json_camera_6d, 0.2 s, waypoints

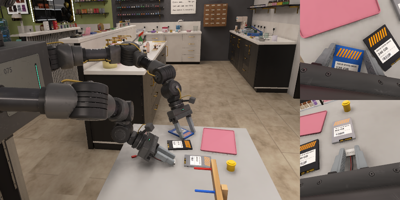R 78 219 871, 87 50 2, -18 34 -92, 23. L 169 149 1056, 35 94 -4, -74 25 -62, 69. Camera 524, -3 -94 -34
{"right": {"position": [0.078, 0.219, 0.871], "rotation": [0.465, -0.797, -0.385, -0.178, 0.341, -0.923], "gripper": 0.023}, "left": {"position": [0.169, 0.149, 1.056], "rotation": [0.573, -0.248, -0.781, -0.741, 0.252, -0.623], "gripper": 0.069}}

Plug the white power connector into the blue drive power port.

{"right": {"position": [0.079, 0.218, 0.872], "rotation": [0.463, -0.798, -0.385, -0.178, 0.342, -0.923], "gripper": 0.000}, "left": {"position": [0.169, 0.149, 1.057], "rotation": [0.573, -0.249, -0.781, -0.740, 0.252, -0.623], "gripper": 0.059}}
